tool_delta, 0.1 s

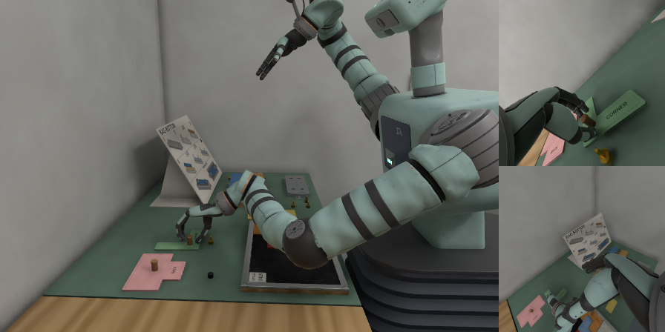R 46 -18 913, -55 70 -47, -33 33 88, 81, tips 13 -10 103, 18 89 104, 3 90 105. L -153 408 832, -34 94 -5, 93 35 13, 27, tips 13 -20 104, 21 -59 106, 5 -59 106. Base. Camera 433, 0 25 97, 100 0 0

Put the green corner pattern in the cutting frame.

R500500500500500500500 L500500500500500500493t500495500i499505500m500504500 B500500500
